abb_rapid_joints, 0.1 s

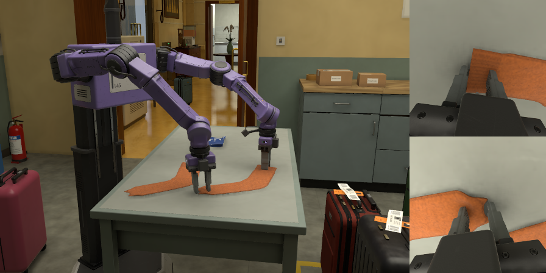R joints 102 -3 23 64 -19 -48 81, 582 -85 157, 3 4 -100, -59 -81 -5, 33. L joints 81 27 68 49 -56 -74 61, 635 260 157, 2 -5 -100, 34 -94 5, 33. Torso joints 797. Base. Camera 1386 -1075 682, -60 76 -26, 78 62 0
T_ROB_R: MoveAbsJ [101.9,-3.4,23.4,63.6,-18.6,-48.4,80.9], vmax, fine, tool0;
T_ROB_R: g_MoveTo 33.2;
T_ROB_L: MoveAbsJ [81.0,27.0,67.8,49.3,-55.5,-74.2,60.9], vmax, fine, tool0;
T_ROB_L: g_MoveTo 33.2;
Set_torso [797.2];
Set_base [0.0,0.0,0.0];

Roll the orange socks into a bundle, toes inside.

T_ROB_R: MoveAbsJ [100.2,-4.9,23.7,59.7,-17.4,-51.4,81.6], vmax, fine, tool0;
T_ROB_R: g_MoveTo 23.2;
T_ROB_L: MoveAbsJ [80.8,24.5,67.4,47.0,-55.3,-75.0,61.6], vmax, fine, tool0;
T_ROB_L: g_MoveTo 23.2;
